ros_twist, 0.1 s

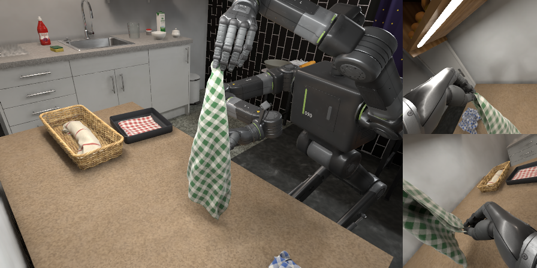R 563 33 161, 78 51 -36, 56 -83 2, 0, tips 15 39 126, 22 52 126, 4 51 126, -12 47 122, -28 49 109. L 617 97 460, 37 18 -91, -56 -74 -37, 0, tips 14 -40 125, 21 -51 126, 4 -47 125, -12 -47 121, -28 -49 109. Base. Camera 913 572 603, -42 -76 -50, -89 46 4

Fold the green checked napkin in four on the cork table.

right_twist: {linear: {x: -0.055, y: 0.021, z: 0.082}, angular: {x: -0.25, y: 0.19, z: 0.18}}
right_gripper: {position: 0.000}
right_thumb: {thumb_x: 0.000, thumb_y: 0.000, thumb_z: 0.000}
right_index: {index_x: 0.000, index_y: 0.000, index_z: 0.000}
right_middle: {middle_x: 0.000, middle_y: 0.000, middle_z: 0.000}
right_ring: {ring_x: 0.000, ring_y: 0.000, ring_z: 0.000}
right_little: {little_x: 0.000, little_y: 0.000, little_z: 0.000}
left_twist: {linear: {x: 0.000, y: 0.115, z: 0.031}, angular: {x: 0.05, y: -0.01, z: -0.38}}
left_gripper: {position: 0.000}
left_thumb: {thumb_x: 0.000, thumb_y: 0.000, thumb_z: 0.000}
left_index: {index_x: 0.000, index_y: 0.000, index_z: 0.000}
left_middle: {middle_x: 0.000, middle_y: 0.000, middle_z: 0.000}
left_ring: {ring_x: 0.000, ring_y: 0.000, ring_z: 0.000}
left_little: {little_x: 0.000, little_y: 0.000, little_z: 0.000}
cmd_vel: {linear: {x: 0.000, y: 0.000}, angular: {z: 0.00}}
